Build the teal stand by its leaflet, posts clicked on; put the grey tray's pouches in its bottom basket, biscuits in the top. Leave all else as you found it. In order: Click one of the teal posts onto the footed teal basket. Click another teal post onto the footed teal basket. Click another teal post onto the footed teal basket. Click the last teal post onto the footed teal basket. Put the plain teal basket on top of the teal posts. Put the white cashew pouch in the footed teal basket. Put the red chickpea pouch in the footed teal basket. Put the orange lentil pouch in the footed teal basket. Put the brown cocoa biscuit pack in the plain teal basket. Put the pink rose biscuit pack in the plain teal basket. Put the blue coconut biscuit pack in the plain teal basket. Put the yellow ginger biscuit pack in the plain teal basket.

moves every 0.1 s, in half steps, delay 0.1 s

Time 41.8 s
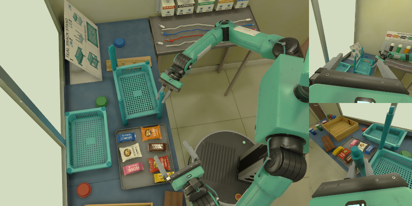C564 R516798395453559434419500558023e604785497 L519730314451507587587508548110e584807245

R504492501
R506490499
R506490499
hold
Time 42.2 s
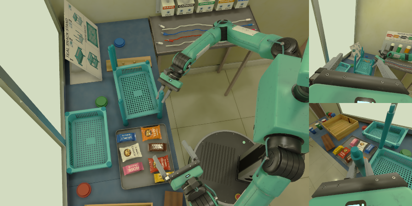C564 R516798395455561435419501558023e603784497 L518730314451507587587508548110e584807245

R504496501503500499500
hold
hold
R503504502
R503508502503500502525
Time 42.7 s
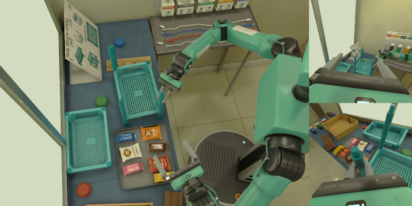C564 R516797395455561435419502558023e603784497 L519729314451507587587508548110e584807245

hold
hold
hold
hold
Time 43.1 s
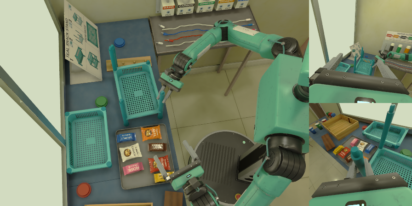C564 R516798395454561435419501558023e604784497 L519729315451507587587508548110e584807245

R499502502504500498500
hold
hold
R506498502
